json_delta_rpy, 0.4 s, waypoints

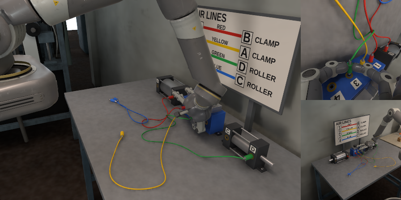R 687 -60 45, 35 57 -75, 15 75 64, 7, tips 0 -18 158, 30 127 155, 0 12 160, -30 126 155. Base. Camera 0 -684 560, 54 72 -43, 80 -60 0

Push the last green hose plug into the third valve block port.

{"arm": {"position": {"x": 13.3, "y": -3.1, "z": 0.1}, "grip": 0.00, "thumb": {"thumb_x": 0.0, "thumb_y": 10.7, "thumb_z": -6.6}, "index": {"index_x": 0.0, "index_y": 0.5, "index_z": -0.5}, "middle": {"middle_x": 0.0, "middle_y": -18.8, "middle_z": -11.3}, "ring": {"ring_x": 0.0, "ring_y": -0.5, "ring_z": 0.5}}, "base": {"forward": 0.2, "left": 0.0, "turn_left": 0.0}}
